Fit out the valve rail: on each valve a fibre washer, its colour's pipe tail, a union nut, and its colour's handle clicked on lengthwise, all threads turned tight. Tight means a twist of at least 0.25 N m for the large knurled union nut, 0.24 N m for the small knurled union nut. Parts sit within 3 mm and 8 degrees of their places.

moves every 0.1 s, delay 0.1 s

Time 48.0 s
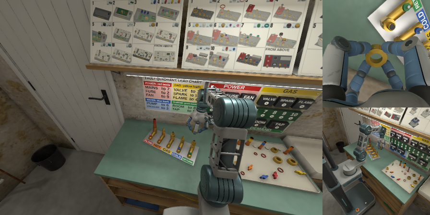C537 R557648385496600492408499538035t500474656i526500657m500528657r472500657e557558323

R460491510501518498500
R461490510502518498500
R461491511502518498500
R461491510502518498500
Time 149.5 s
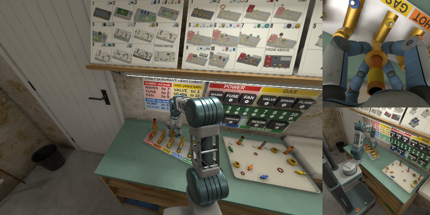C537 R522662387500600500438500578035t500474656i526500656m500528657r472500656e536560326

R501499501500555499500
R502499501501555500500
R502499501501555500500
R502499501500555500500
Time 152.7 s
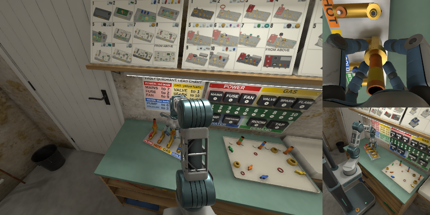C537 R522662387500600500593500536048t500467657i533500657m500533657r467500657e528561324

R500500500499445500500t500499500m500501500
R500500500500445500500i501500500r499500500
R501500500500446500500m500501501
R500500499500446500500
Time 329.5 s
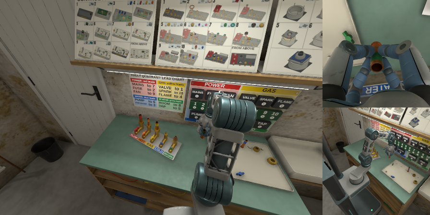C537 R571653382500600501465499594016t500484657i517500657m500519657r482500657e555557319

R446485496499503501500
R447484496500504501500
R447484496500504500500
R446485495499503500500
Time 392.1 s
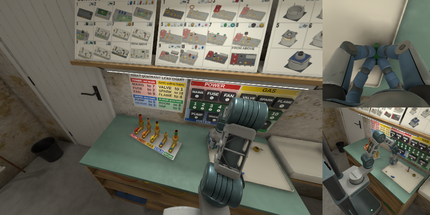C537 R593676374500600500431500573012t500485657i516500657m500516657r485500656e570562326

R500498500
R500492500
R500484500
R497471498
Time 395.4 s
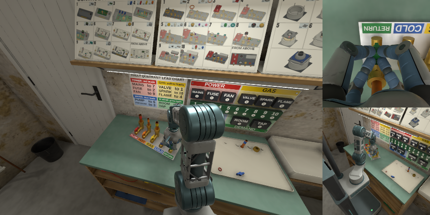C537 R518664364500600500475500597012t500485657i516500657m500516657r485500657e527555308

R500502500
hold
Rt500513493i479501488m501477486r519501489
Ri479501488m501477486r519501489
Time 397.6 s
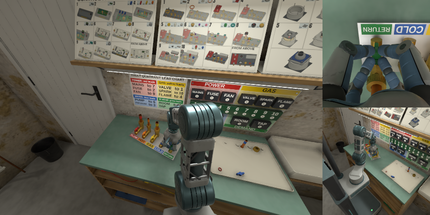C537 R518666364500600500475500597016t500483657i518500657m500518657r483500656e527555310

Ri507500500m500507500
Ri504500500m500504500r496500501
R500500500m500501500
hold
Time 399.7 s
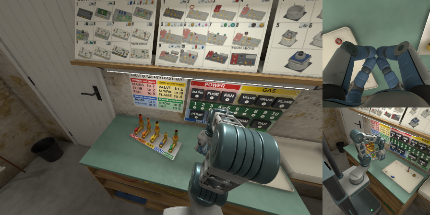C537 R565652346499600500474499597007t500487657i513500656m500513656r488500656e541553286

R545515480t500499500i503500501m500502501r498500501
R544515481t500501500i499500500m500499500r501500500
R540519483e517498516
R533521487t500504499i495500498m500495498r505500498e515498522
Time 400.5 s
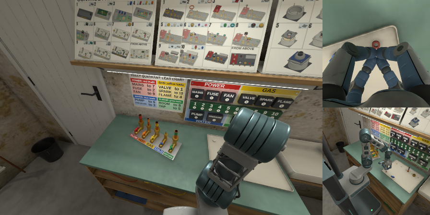C537 R591667335499600500474500597005t500488656i512500656m500512656r488500656e555552297

Ri501500501m500501501r499500501
hold
R500501501
R500506501
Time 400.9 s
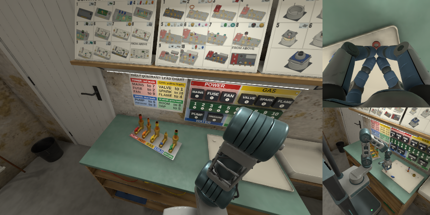C537 R591667335500600500475500597008t500487657i514500657m500514658r486500657e555552297

R500512501
R500517500e508502514
R500519500e508504517
R500517500e508504514
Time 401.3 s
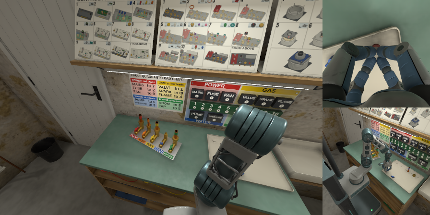C537 R591673335500600500475500597008t500487657i514500657m500514658r486500657e557553301

R500513500e506503510
hold
R500502500
hold
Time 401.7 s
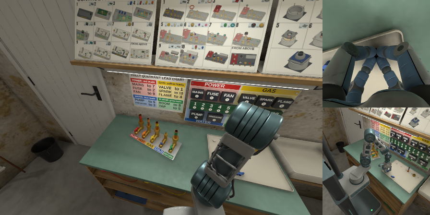C537 R591677335500600500475500597008t500487657i514500657m500514658r486500657e560554306

Rt500504500i496500500m500494500r505500500
hold
Rt500504500i495500500r505500500
Rt500505500i494500500m500493499r507500499
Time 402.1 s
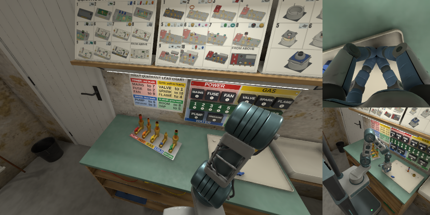C537 R592677335500600500475500597004t500489658i513500658m500512659r488500659e560554306

Rt500506499i494500499
Rt500506497i491500495m500489494r511500495
Rt500516490i476500485m500474484r525500484
Rt500524484i465500474m500463472r537500473
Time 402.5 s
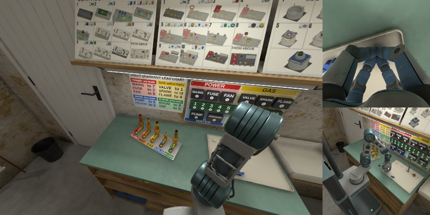C537 R592677335500600500475500597002t500490659i511500659m500510659r489500659e560554306

R499502500t500527482i462500471m500461470r539500470
R499498500
R500494500
R500489500t500524485i466500475m500464473r535500474e488499495
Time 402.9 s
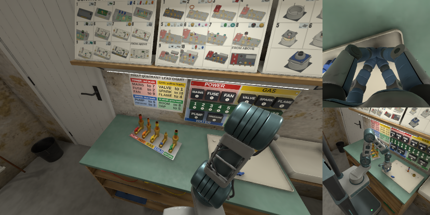C537 R591677335500600500475500597000t500490658i510500658m500510659r491500658e559554305

R500486500t500519488i472500481m500470479r529500480e485499495
R499486500e487499495
R500489500e490499496
R501494500
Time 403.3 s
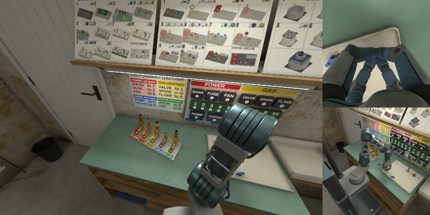C537 R591671335500600500475500597000t500490658i510500658m500510659r491500659e554553303

hold
hold
R500493500
R498485502
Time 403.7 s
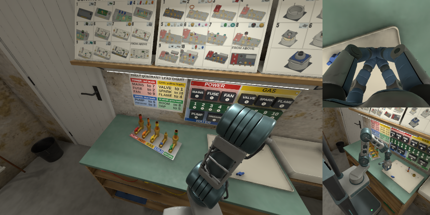C537 R591670335500600500475500597000t500490658i510500658m500510659r491500659e553553302

R486480507e477498492
R472479512
R459481517t500522486i469500478m500467476r532500477
R454485519t500524485i466500475m500464473r535500474
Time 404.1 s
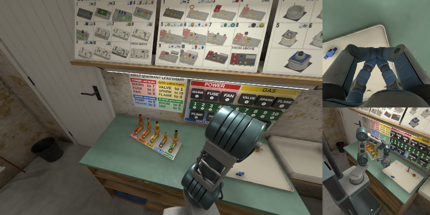C537 R584661338500600500475500597000t500490658i510500658m500510659r491500659e544552298

R453487520t500526482i463500471m500461469r538500470
R452486521
R452486521
R452486521
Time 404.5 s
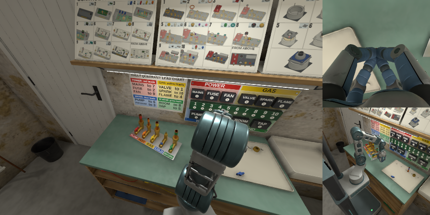C537 R563655347500600500475500597000t500490658i510500658m500510659r491500659e533552294

R453486521
R453486520
R452486520
R452486521
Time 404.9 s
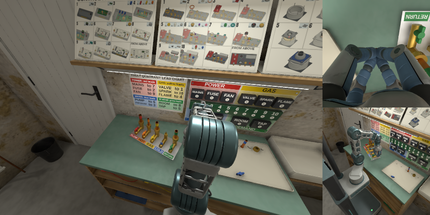C537 R543649355500600500475500597000t500490658i510500658m500510659r491500659e527552292

R453486523
R456486525
R460486530
R464487536
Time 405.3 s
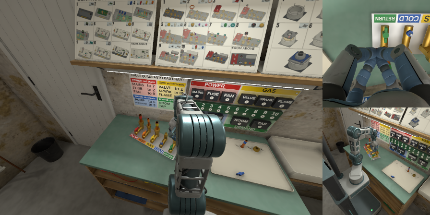C537 R523643365501600500475500597000t500490658i510500658m500510659r491500659e523553296

R472491542
R479498545
R486514538
R491528527e494516530
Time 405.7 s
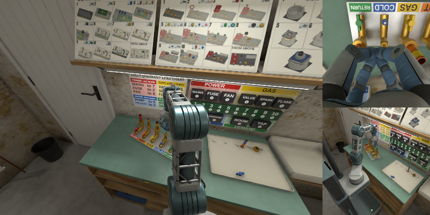C537 R512641382501600499475501597000t500490658i510500658m500510659r491500659e520557311

R496529515
R499522506
R502511501
hold
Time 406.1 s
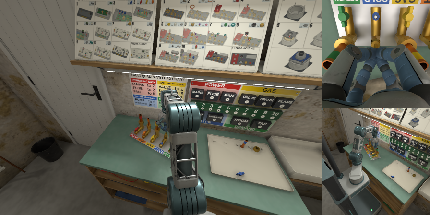C537 R510651388500600500475500597000t500490658i510500658m500510659r491500659e518562320

hold
hold
R501504499
R501508499
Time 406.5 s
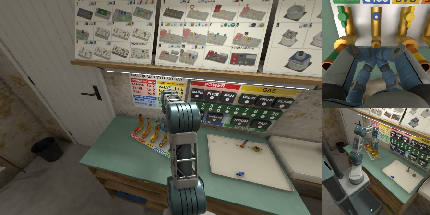C537 R510651388500600500475500597000t500490658i510500658m500510659r491500659e518562320

R501510499
R500510499
R500506500
hold
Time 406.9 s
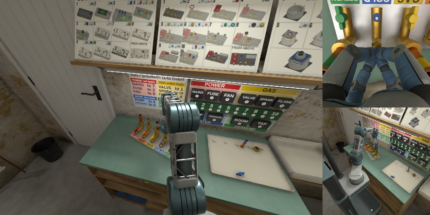C537 R510655387500600500475500597000t500490658i510500658m500510659r491500659e518562321

hold
Rt500525483i464500472m500461470r537500471
Rt500516488i474500481m500473479r526500480
Rt500498497i497500494m500496493r503500494
Rt500486500i513500499m500514498r486500499
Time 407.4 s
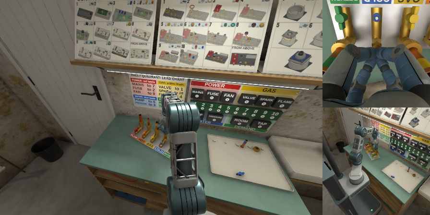C537 R510656387500600500475500597001t500490657i510500658m500510659r490500658e518563321

Rt500485501i515500500m500515500r484500500
Rr487500501
Rm500507501
hold
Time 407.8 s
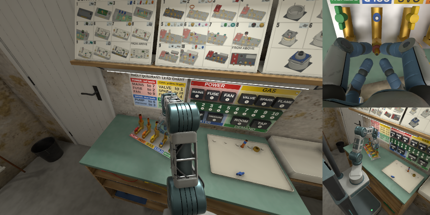C537 R510656387500600500475500597029t500476657i524500657m500523658r476500657e518563321

hold
hold
R500492500
R500482500
R501468499
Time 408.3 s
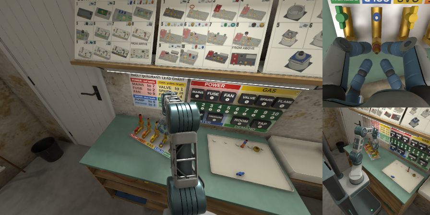C537 R510653387500600500475500597031t500475657i525500657m500525658r475500657e518562321

R505459499m500499500
R519461498t500504498i494500497m500493497r506500497
R535472496t500502500i498500500m500498500r502500500
R548488495t500505498i492500497m500492497r508500497
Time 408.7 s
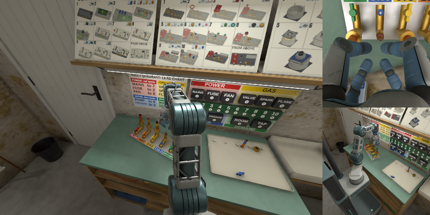C537 R515638387500600501474499597027t500477657i523500656m500522656r477500656e521559316

R554501494t500510496i485500494m500485493r515500494
R555507495t500499501i502500501m500502501r498500501
R555507495i506500503r494500503
R555506494e519500502
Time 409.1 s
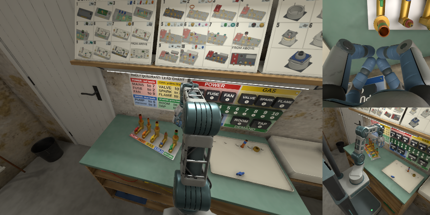C537 R537638385500600500475500597016t500481656i516500654m500516654r484500654e530557314

R555506493
R555506494
R556507495
R556507494
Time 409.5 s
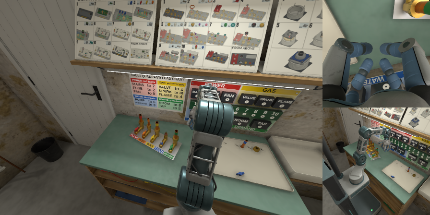C537 R561641383500600500474500597027t500477658i523500657m500523657r477500657e539557315

R554506494
R554506494
R555507495
R555507494
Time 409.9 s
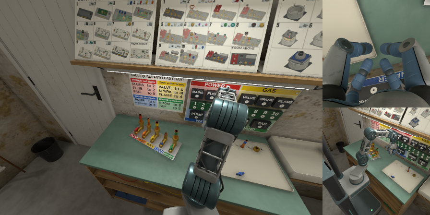C537 R584644380500600500474500597027t500477658i523500657m500523657r477500657e550558318

R555506494
R555506494
R555507495
R555507494
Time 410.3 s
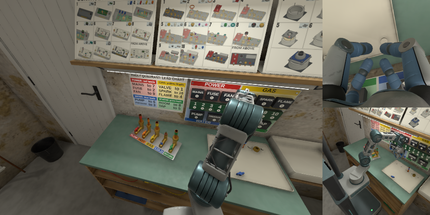C537 R607646378499600500474500597027t500477658i523500657m500523657r477500657e564561322

R555507494e534515508
R555506494
R554507494
R551511494
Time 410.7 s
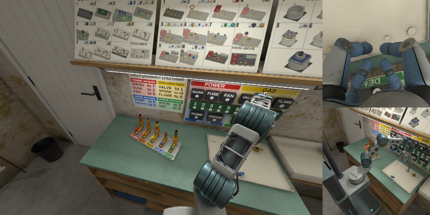C537 R631649376499600500474500597027t500477658i523500657m500523657r477500657e580568325

R544515495
R527517498
R512517499
R502511500
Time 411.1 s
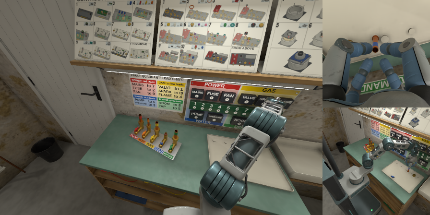C537 R646656374499600500475500597027t500477658i523500657m500523657r477500657e593575327

hold
hold
hold
R500507500
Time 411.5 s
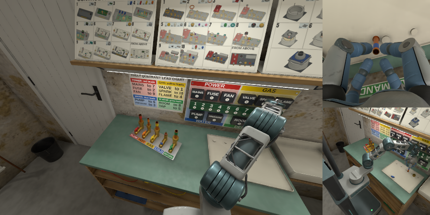C537 R646658374500600500475500597027t500477658i523500657m500523657r477500657e594575328

R501516500
R501523500
R500525500
R499524500
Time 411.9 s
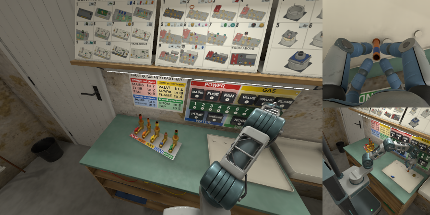C537 R647665374500600500475500597027t500477658i523500657m500523657r477500657e595577328

R500519500
R500511500
hold
hold
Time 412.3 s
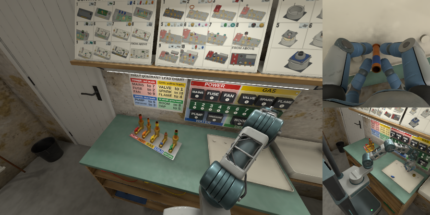C537 R646672374500600500475500597027t500477658i523500657m500523657r477500657e596580330

Rt500505500i496500500m500496500r505500500
hold
Rt500505500i496500500m500495500
Rt500505500i495500500m500495500r505500500
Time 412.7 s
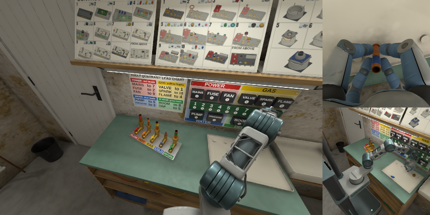C537 R646671375500600500475500597020t500481658i520500657m500520657r481500657e596580330

Rt500505500m500495500r505500500
Rt500506500i495500500m500495500r505500500
Rt500501500i495500500m500499500r502500500
Rt500503498i497500498m500497498r503500498
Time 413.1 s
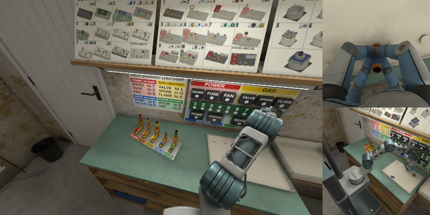C537 R646671375500600500475500597012t500485659i516500658m500516658r485500658e596580330

Rt500506496i492500495m500490495r509500495
Rt500510494i488500492m500485492r514500492
Rt500507496i490500495m500488494r511500494
Rt500507497
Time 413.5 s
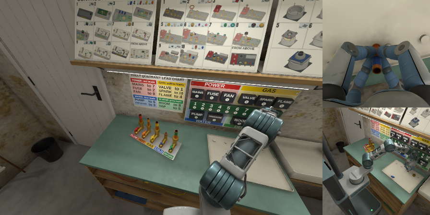C537 R646671375500600500475500597010t500487657i515500656m500515657r486500657e596580330

Ri491500496r510500495
hold
hold
R500492500
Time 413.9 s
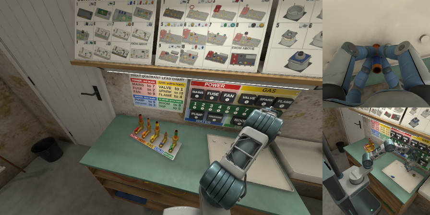C537 R646671375500600500475500597010t500486657i515500657m500515657r486500657e596580330

R499482500
R495468500
R488460501
R474460503
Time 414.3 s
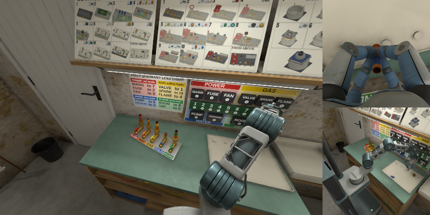C537 R645662374500600500475500597010t500486657i515500657m500515657r486500657e594577328

R461466504t500508496i488500494m500487493r512500494
R452476505t500509495i487500493m500485492r514500493
R448486505t500510495i486500493
R446492506e460488497
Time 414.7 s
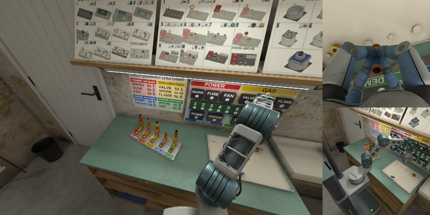C537 R628649376500600501475499597009t500487657i515500657m500515657r486500657e582568325

R445493506
R444493506
R445493505t500506497i491500495m500489494r510500495
R446493506
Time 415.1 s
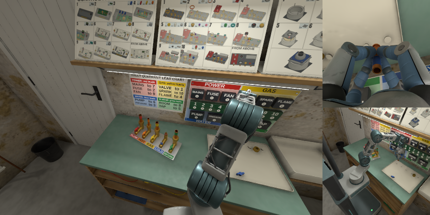C537 R605646378500600501475499597009t500487657i514500657m500515657r486500657e565562323

R445493506
R445494506t500507497i490500495
R445494506t500508496m500488493r511500494
R445493506t500509496i488500494m500486493r513500493
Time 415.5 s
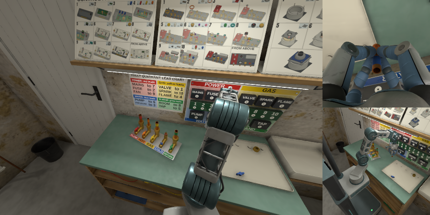C537 R585644380500600500475500597010t500486657i515500657m500515657r486500657e552559319

R445493505t500510495i486500493m500485492r514500492
R445493505
R446493506
R446493506
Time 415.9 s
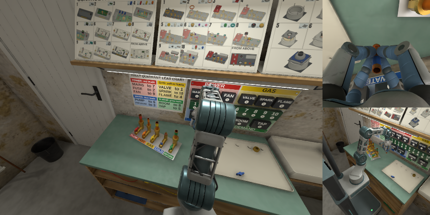C537 R561641382500600500475500597009t500487657i515500657m500515657r486500657e540557316

R445493506
R445493506e475503499
R445494506
R445494505
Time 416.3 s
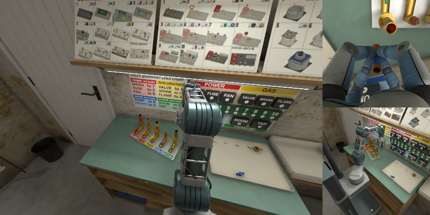C537 R535638385500600500475500597009t500487657i515500657m500515657r486500657e530557315

R447496506
R454508505
R462520504
R477523502
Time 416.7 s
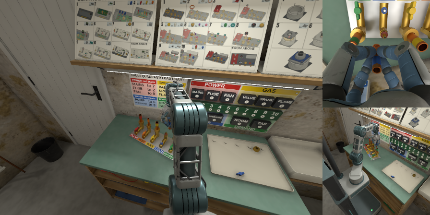C537 R514639387500600500475500597009t500487657i515500657m500515657r486500657e521559316

R492519501
R499511500
hold
hold
